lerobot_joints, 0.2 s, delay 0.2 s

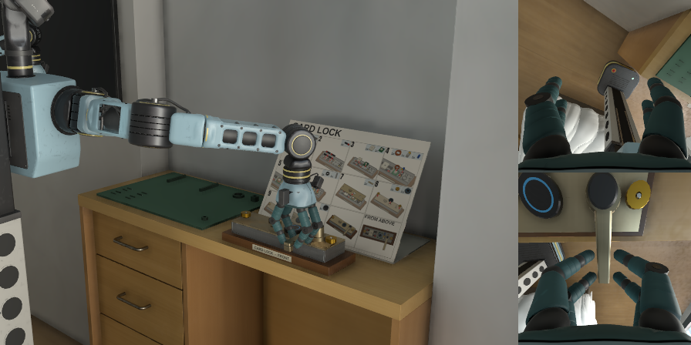R joints 77 111 -89 71 -82 81 -126, 208 -722 82, 0 0 -100, -10 -100 0, 25, tips 19 -21 131, 19 20 131, -19 20 130, -19 -20 131. L joints 132 86 -99 134 -64 111 -15, 299 300 257, 0 0 -100, 39 -92 0, 112, tips 19 66 131, 19 -66 131, -19 -66 131, -19 66 131. Torso joints 653. Base. Camera -931 -1423 613, 79 55 -27, 58 -82 0
{"right_j1.pos": 76.8, "right_j2.pos": 111.4, "right_j3.pos": -88.9, "right_j4.pos": 70.8, "right_j5.pos": -81.6, "right_j6.pos": 80.8, "right_j7.pos": -125.6, "right_grip.pos": 22, "right_thumb_x.pos": 18.5, "right_thumb_y.pos": -21.0, "right_thumb_z.pos": 130.7, "right_index_x.pos": 18.6, "right_index_y.pos": 20.0, "right_index_z.pos": 131.0, "right_middle_x.pos": -18.6, "right_middle_y.pos": 20.3, "right_middle_z.pos": 130.5, "right_ring_x.pos": -18.6, "right_ring_y.pos": -20.3, "right_ring_z.pos": 130.9, "left_j1.pos": 132.0, "left_j2.pos": 86.2, "left_j3.pos": -99.2, "left_j4.pos": 134.2, "left_j5.pos": -64.2, "left_j6.pos": 110.8, "left_j7.pos": -14.6, "left_grip.pos": 100, "left_thumb_x.pos": 18.6, "left_thumb_y.pos": 66.1, "left_thumb_z.pos": 131.0, "left_index_x.pos": 18.6, "left_index_y.pos": -66.1, "left_index_z.pos": 131.0, "left_middle_x.pos": -18.6, "left_middle_y.pos": -66.1, "left_middle_z.pos": 131.0, "left_ring_x.pos": -18.6, "left_ring_y.pos": 66.1, "left_ring_z.pos": 131.0, "t1.pos": 653.2, "forward.pos": 0.0, "left.pos": 0.0, "turn_left.pos": 0.0}

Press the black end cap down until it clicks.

{"right_j1.pos": 76.7, "right_j2.pos": 111.6, "right_j3.pos": -87.7, "right_j4.pos": 70.9, "right_j5.pos": -82.0, "right_j6.pos": 81.9, "right_j7.pos": -125.6, "right_grip.pos": 28, "right_thumb_x.pos": 18.5, "right_thumb_y.pos": -23.6, "right_thumb_z.pos": 130.7, "right_index_x.pos": 18.6, "right_index_y.pos": 23.8, "right_index_z.pos": 130.4, "right_middle_x.pos": -18.6, "right_middle_y.pos": 22.8, "right_middle_z.pos": 130.4, "right_ring_x.pos": -18.6, "right_ring_y.pos": -23.4, "right_ring_z.pos": 130.8, "left_j1.pos": 132.0, "left_j2.pos": 86.2, "left_j3.pos": -99.2, "left_j4.pos": 134.2, "left_j5.pos": -64.2, "left_j6.pos": 110.8, "left_j7.pos": -14.6, "left_grip.pos": 100, "left_thumb_x.pos": 18.6, "left_thumb_y.pos": 66.1, "left_thumb_z.pos": 131.0, "left_index_x.pos": 18.6, "left_index_y.pos": -66.1, "left_index_z.pos": 131.0, "left_middle_x.pos": -18.6, "left_middle_y.pos": -66.1, "left_middle_z.pos": 131.0, "left_ring_x.pos": -18.6, "left_ring_y.pos": 66.1, "left_ring_z.pos": 131.0, "t1.pos": 653.2, "forward.pos": -0.1, "left.pos": -0.2, "turn_left.pos": 0.0}
